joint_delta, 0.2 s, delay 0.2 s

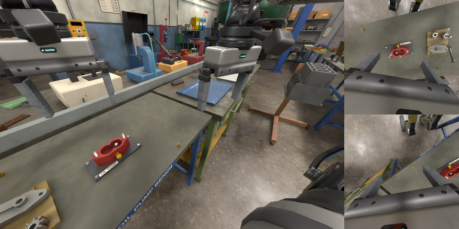R joints -2 127 30 121 -45 90 -138, 299 -272 259, 0 0 -100, 0 100 0, 110. L joints 126 18 -96 87 124 -98 69, 403 36 275, 0 0 -100, 0 100 0, 110. Torso joints 394. Base. Head -27 36. Camera 119 -40 403, 72 -37 -58, -45 -89 0

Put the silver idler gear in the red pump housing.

R504496498502498502500500 L500497500498500500501500 B508500514
